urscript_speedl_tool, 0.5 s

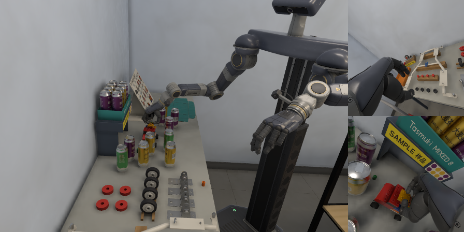R -90 628 1237, -1 100 0, -100 -1 2, 8, tips 17 30 107, 18 62 108, 6 45 62, -10 42 56, -22 42 51. L 286 376 619, -31 93 -21, 78 37 51, 41, tips 15 -19 124, 24 -75 126, 7 -75 126, -10 -40 66, -21 -39 60. Base. Camera 1568, 3 42 91, 100 -6 0

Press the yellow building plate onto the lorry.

speedl(in_tool([0.023, 0.018, 0.025, 0.02, 0.00, 0.00]), a=5) # right
rq_move(255) # right
set_thumb([0.000, 0.000, 0.000]) # right
set_index([0.000, 0.000, 0.000]) # right
set_middle([0.000, 0.000, 0.000]) # right
set_ring([0.000, 0.000, 0.000]) # right
set_little([0.000, 0.000, 0.000]) # right
speedl(in_tool([0.000, 0.000, 0.000, 0.00, 0.00, 0.00]), a=5) # left
rq_move(144) # left
set_thumb([0.000, 0.000, 0.000]) # left
set_index([0.000, 0.000, 0.000]) # left
set_middle([0.000, 0.000, 0.000]) # left
set_ring([0.000, 0.000, 0.000]) # left
set_little([0.000, 0.000, 0.000]) # left
set_base([0.000, 0.000, 0.000])
